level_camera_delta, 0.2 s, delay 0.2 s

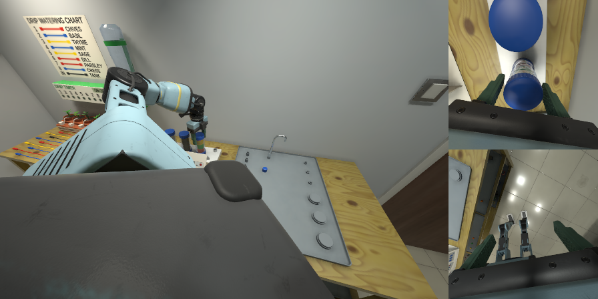R 293 261 -138, 0 100 0, 41 0 -91, 110. L -136 475 672, -1 100 0, 53 0 85, 68. Base. Head 66 39. Camera 609, 0 63 77, 100 0 0

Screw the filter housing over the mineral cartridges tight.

R500500500 L500500500501403499500
